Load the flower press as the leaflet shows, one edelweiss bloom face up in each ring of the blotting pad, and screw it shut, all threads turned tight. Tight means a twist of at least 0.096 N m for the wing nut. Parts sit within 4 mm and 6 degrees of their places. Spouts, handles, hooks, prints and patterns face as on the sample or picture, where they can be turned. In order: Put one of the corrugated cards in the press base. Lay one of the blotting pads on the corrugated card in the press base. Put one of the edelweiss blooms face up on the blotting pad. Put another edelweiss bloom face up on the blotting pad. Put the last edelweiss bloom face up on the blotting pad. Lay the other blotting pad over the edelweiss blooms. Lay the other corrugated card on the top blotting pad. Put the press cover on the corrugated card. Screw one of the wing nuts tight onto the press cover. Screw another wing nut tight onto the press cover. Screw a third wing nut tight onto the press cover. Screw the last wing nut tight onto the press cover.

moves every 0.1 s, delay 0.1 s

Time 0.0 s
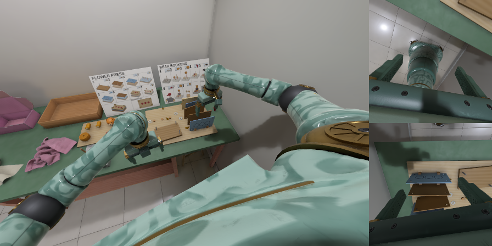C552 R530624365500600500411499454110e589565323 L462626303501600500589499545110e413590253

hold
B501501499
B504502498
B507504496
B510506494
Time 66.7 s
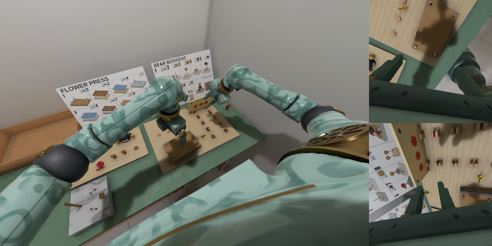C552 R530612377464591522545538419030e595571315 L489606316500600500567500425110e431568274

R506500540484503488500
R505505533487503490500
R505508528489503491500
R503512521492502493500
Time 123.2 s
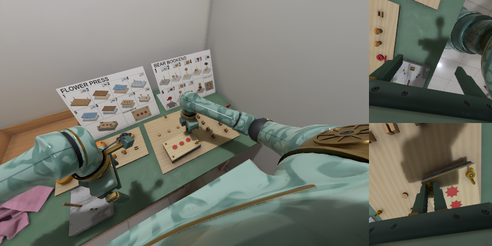C552 R505639343500600500527500404013e570592312 L449604273501600500554500416110e386569243

R500499499501551501500
R500499499501555501500e500501498
R500500499501555500500
R500500500501555500500
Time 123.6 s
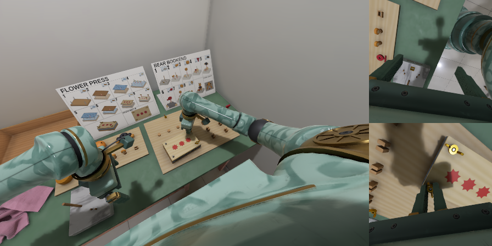C552 R505639343500600500450500414012e570592311 L449604273501600500554500416110e386569243

R500500500501555500500e500502499
R500500500501555500500
R500499499501555500500
R500499499502555500500e500502498
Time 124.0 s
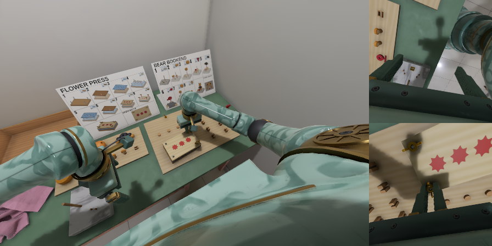C552 R505639343500600499402500479012e570592311 L449604273501600500554500416110e386568243

R500500500502555500500
R500500500501556500500
R500499500501553500500e498501498
R500499500501541500500
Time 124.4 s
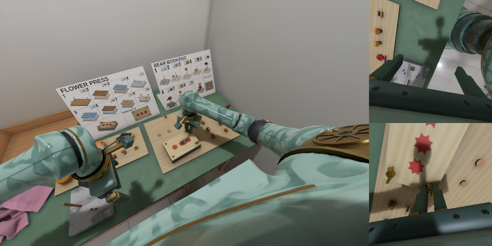C552 R505639343500600500418500558012e570593310 L450604273501600500554500416110e386568243

R500500500501527499500
R501500499500514499500
hold
hold
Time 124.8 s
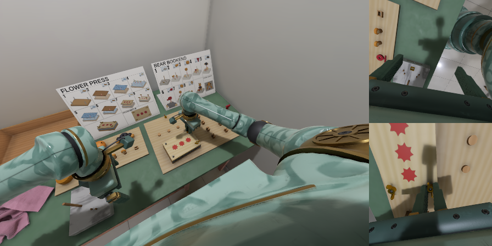C552 R505640343500600500436500576012e569593310 L449604273501600500554500416110e386569243

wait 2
R500499500500499500530
R500499500500496500500
R500500500500489499500
R500500499500480499500
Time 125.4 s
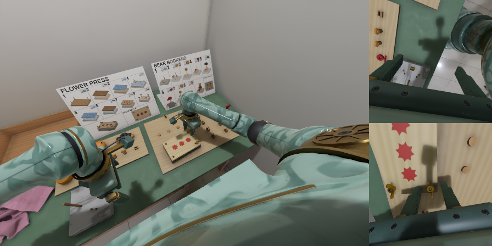C552 R505640343500600500430500571042e569593310 L449604273501600500554500416110e386569243

R500499499500466500500
R500499500500452500500e501501500
R500500500500446500500
R500500500499445500500
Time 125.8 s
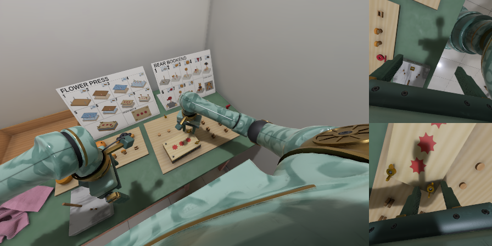C552 R505639342500600500401500514042e570593311 L449604273501600500554500416110e386568243

R501499500499445500500e500499500
R501499500500445499500
R500500500500445499500
R500500500499445500500e500500501
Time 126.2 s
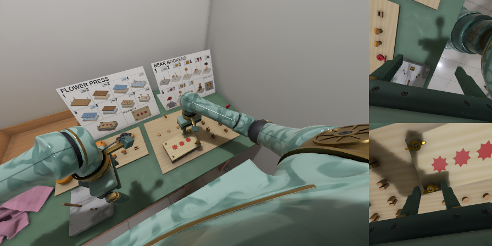C552 R505639343500600500424501435042e570592311 L449604273501600500554500416110e386569243

R500500499499446500500
R500499499500445500500
R500499500500445500500e500500500
R500500500500445499500
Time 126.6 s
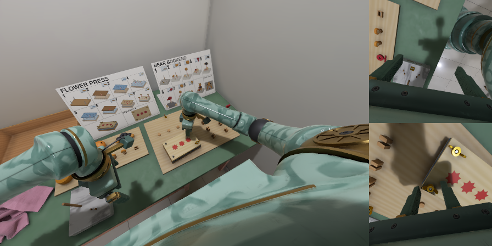C552 R505639343500600500496500400042e570592311 L449604273501600500554500416110e386568243

R500500500500445499500
R501499500499446500500e500499500
R501500499499450500500
R500500499500457500500
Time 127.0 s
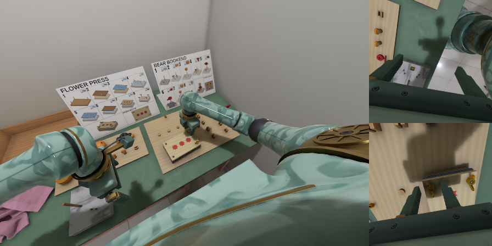C552 R505639343500600500569500428042e570592311 L449604273501600500554500416110e386569243

R500500500500474500500
R500499500500491500467
R500499500500500500500
R500499500500504500500
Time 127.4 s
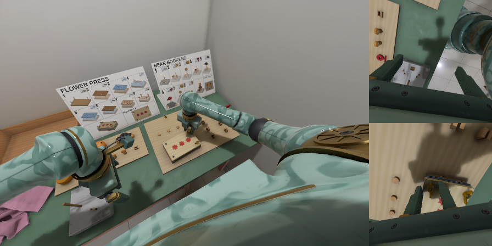C552 R505639343500600500584500445012e570591312 L449604273501600500554500416110e386569243

R500500500500511500500
R500500500501520500500
R500500500501535500500e499503498
R500500500500548500490
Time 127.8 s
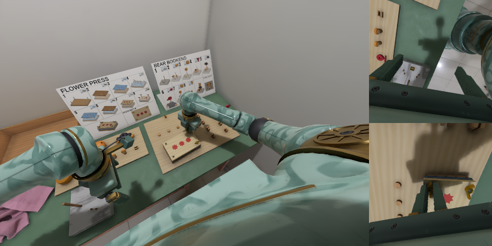C552 R505639343500600500562500422012e570592312 L449604273501600500554500416110e386568243

R500500500501553501500
R500500500501555501500
R500500500501555500500e499502498
R500500500501555500500
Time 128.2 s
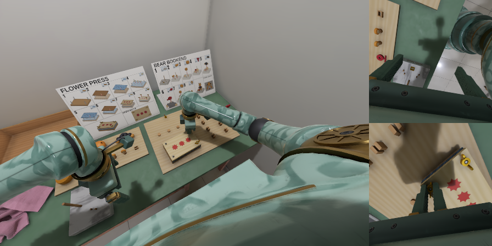C552 R505639343500600500485500401012e570592312 L449604273501600500554500416110e386568243

R500500500501556500500
R500500500501555500500e499502498
R500500500501555500500
R500500500502555500500
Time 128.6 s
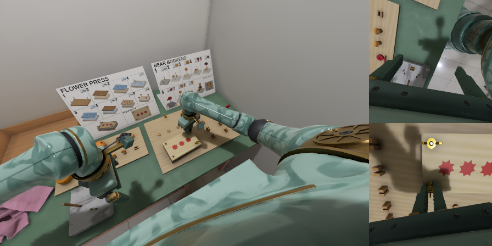C552 R505639343500600499416499445012e570592311 L449604273501600500554500416110e386568243

R500500500502555500500e499502498
R500500500501555500500
R500500500500555500500
R500500500501554500500e499502498
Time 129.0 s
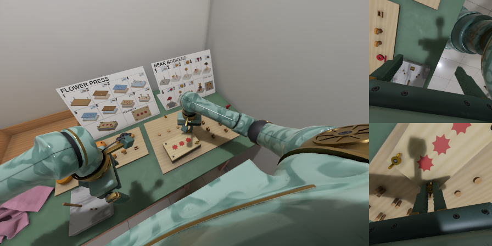C552 R505639343500600500403500525012e570593311 L449604273501600500554500416110e386568243

R500500500501551500500
R500500500500543500500
R500500500501526500500
hold
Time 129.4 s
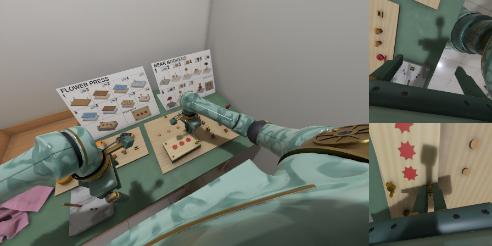C552 R505639343500600500435500576012e569593310 L449604273501600500554500416110e386569243

R500500500500501500500
hold
hold
R500500500500499500530
R500500500500496500500
